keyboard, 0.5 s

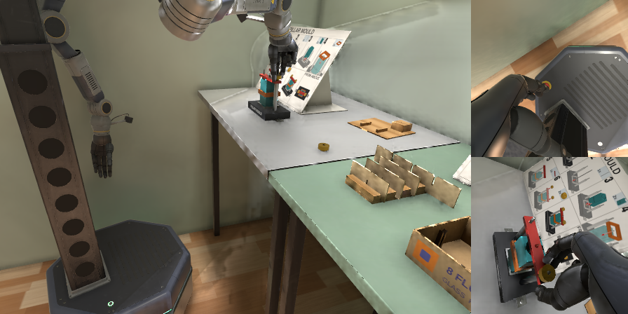R 131 173 948, 0 100 -1, 39 1 92, 35, tips 15 22 124, 24 72 125, 6 71 125, -10 41 65, -22 39 59. L -480 545 1007, 26 69 -68, 40 -72 -57, 96, tips 15 12 123, 21 -106 124, 4 -106 125, -13 -107 122, -28 -104 102. Base. Camera 1109, 1 43 90, 100 -1 0

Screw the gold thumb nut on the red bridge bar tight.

R> d1 s1 q55
